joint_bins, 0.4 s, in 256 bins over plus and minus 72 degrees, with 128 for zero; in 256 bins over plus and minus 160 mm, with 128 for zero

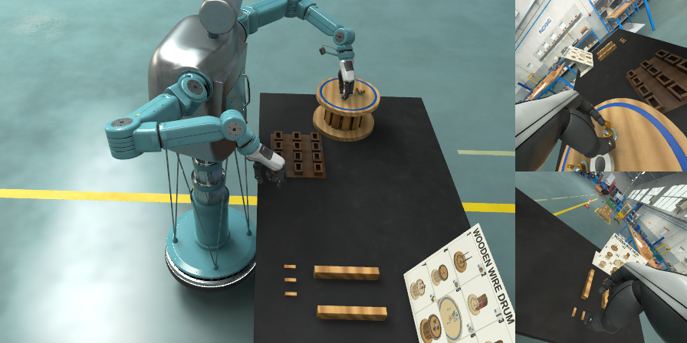R joints 61 108 -44 130 -92 61 -148, 364 -416 1164, 0 1 -100, 100 -1 0, 26, tips 16 18 124, 15 75 125, 6 43 74. L joints 95 66 -101 98 110 -48 -37, 486 290 1025, 0 0 -100, -52 85 0, 15, tips 15 -26 124, 15 -68 125, 6 -44 74. Torso joints 373. Base. Camera 582 -1382 2157, -18 70 -69, 96 28 2

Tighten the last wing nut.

128 128 129 128 129 129 128 67 128 128 128 128 128 128 128 128 128 125 118 133 108 150 106 81 35 128 126 128 128 127 128 128 128 129 126 128 128 128
